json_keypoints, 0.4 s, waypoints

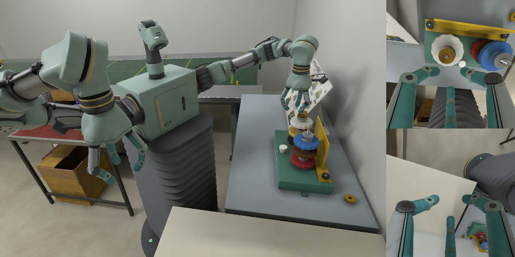R 379 -357 404, 0 0 -100, -34 94 0, 52, tips 0 -34 146, 30 17 146, -29 17 146. L 418 384 246, 0 0 -100, 94 -34 0, 46, tips 0 30 146, 28 -16 146, -26 -15 146. Base. Camera 790 -479 736, -65 53 -54, 68 73 -10
{"right": {"points": [379.7, -356.5, 523.9, 391.7, -390.2, 403.9, 367.2, -323.1, 403.9], "thumb": [0.0, -33.8, 146.4], "index": [29.6, 16.8, 146.3], "middle": [-29.0, 16.6, 146.3]}, "left": {"points": [418.2, 384.4, 365.9, 448.7, 372.9, 245.8, 387.2, 395.3, 245.9], "thumb": [0.0, 30.2, 146.4], "index": [27.8, -16.2, 146.1], "middle": [-26.0, -14.7, 146.3]}, "base": [0.0, 0.0, 0.000]}

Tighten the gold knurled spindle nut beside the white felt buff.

{"right": {"points": [379.7, -356.7, 523.8, 391.8, -390.4, 403.8, 367.3, -323.3, 403.8], "thumb": [0.0, -33.2, 146.7], "index": [29.3, 16.4, 146.3], "middle": [-29.3, 16.6, 146.3]}, "left": {"points": [423.7, 390.7, 370.8, 456.1, 397.8, 250.8, 390.7, 383.3, 250.9], "thumb": [0.0, 31.1, 146.6], "index": [27.4, -15.5, 146.2], "middle": [-27.5, -15.4, 146.5]}, "base": [0.1, 0.2, 0.000]}
